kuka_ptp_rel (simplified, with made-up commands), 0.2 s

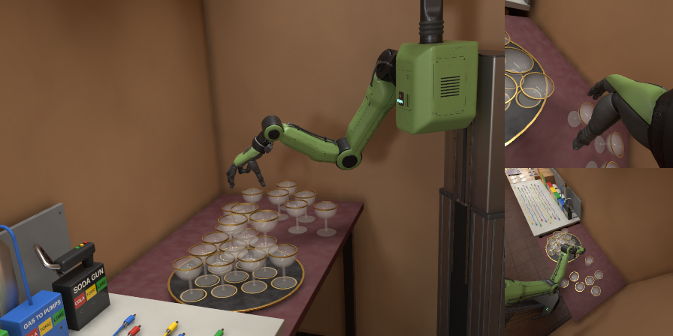R joints 18 22 104 -91 20, 539 -339 220, -7 -15 -99, 92 -40 0, 93, tips 14 -8 124, 24 101 125, 7 101 125, -10 40 66. Torso joints 821. Base. Camera 829 1385 774, -17 -95 -28, -98 20 -8

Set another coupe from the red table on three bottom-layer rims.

PTP_REL {A1 -1.05, A2 4.27, A3 -4.03, A4 1.89, A5 4.49}
GRIP(93.1)
